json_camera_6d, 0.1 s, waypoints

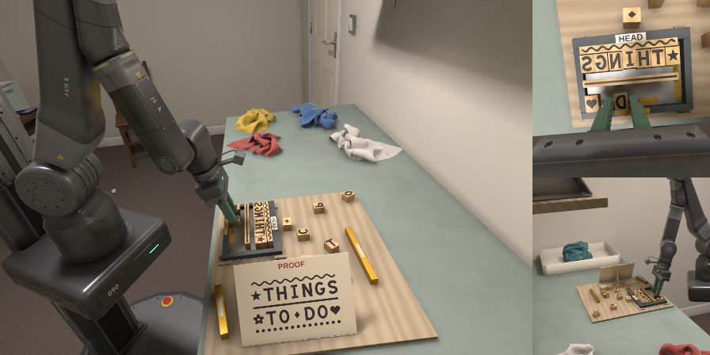R -88 94 749, 37 79 50, 6 51 -86, 26. Base. Camera 519, -9 -84 -53
{"arm": {"position": [-0.088, 0.094, 0.749], "rotation": [0.928, -0.346, -0.138, 0.064, 0.513, -0.856], "gripper": 0.026}, "base": [0.000, 0.000, 0.000]}

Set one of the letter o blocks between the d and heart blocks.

{"arm": {"position": [-0.087, 0.084, 0.738], "rotation": [0.913, -0.378, -0.155, 0.062, 0.503, -0.862], "gripper": 0.026}, "base": [0.000, -0.001, 0.000]}
